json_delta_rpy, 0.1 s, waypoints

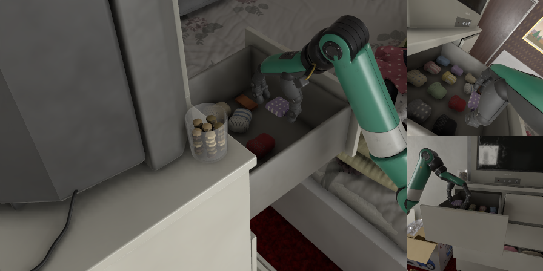R 563 -403 163, 5 -3 -100, 61 -79 6, 70, tips 22 10 153, 29 100 154, 5 102 154. Camera 725 447 934, 1 -71 -71, -99 7 -8

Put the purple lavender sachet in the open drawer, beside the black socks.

{"arm": {"position": {"x": -20.1, "y": -32.3, "z": -39.9}, "rotation": {"roll": 1.8, "pitch": 5.2, "yaw": -11.6}, "grip": 0.48, "thumb": {"thumb_x": 0.1, "thumb_y": 7.2, "thumb_z": 0.0}, "index": {"index_x": -0.2, "index_y": -3.8, "index_z": -0.3}, "middle": {"middle_x": 0.2, "middle_y": -2.8, "middle_z": -0.4}}}
